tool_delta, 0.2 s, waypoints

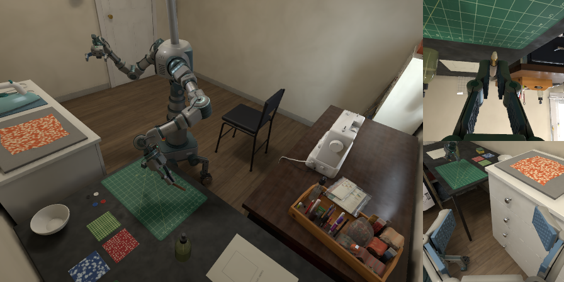R -680 545 1432, 24 21 -95, -97 0 -24, 96. L -109 791 693, 62 71 -34, 47 1 88, 9. Base. Camera 864, 6 62 79, 99 -10 0

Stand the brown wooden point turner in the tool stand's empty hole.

R500500499 L500500499500500500491 B500501501
